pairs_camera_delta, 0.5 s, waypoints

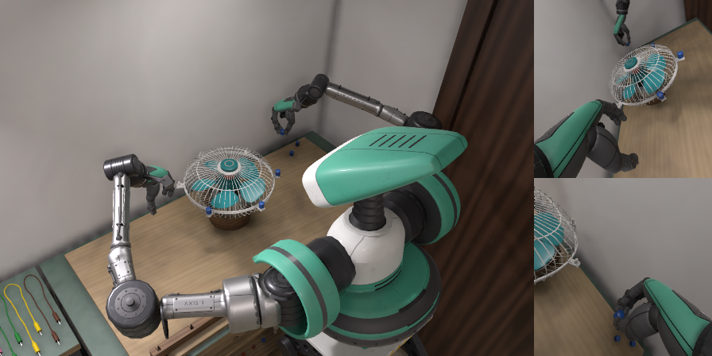R 51 -162 1636, -4 75 66, -85 -37 37, 7, tips 15 33 124, 24 55 126, 6 56 125, -10 42 56, -22 41 51. L -284 60 1304, -4 75 67, -34 62 -71, 60, tips 15 -9 125, 24 -84 126, 7 -84 125, -10 -40 66, -21 -40 59. Base. Camera 1159, 4 -74 -67

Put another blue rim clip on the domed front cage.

R: position x=-82 y=+24 z=-67 rotation rx=+0.1 ry=-0.4 rz=+0.1 grip=-7 thumb thumb_x=+2 thumb_y=+14 thumb_z=-4 index index_x=-2 index_y=-8 index_z=-3 middle middle_x=-1 middle_y=-7 middle_z=-3 ring ring_x=+0 ring_y=+0 ring_z=+0 little little_x=+1 little_y=-1 little_z=+1 | L: position x=+0 y=+0 z=+0 grip=+1 thumb thumb_x=+0 thumb_y=+0 thumb_z=+0 index index_x=+0 index_y=+0 index_z=+0 middle middle_x=+0 middle_y=+0 middle_z=+0 little little_x=+0 little_y=+0 little_z=+0 | base forward=+0 left=+0 turn_left=+0.0
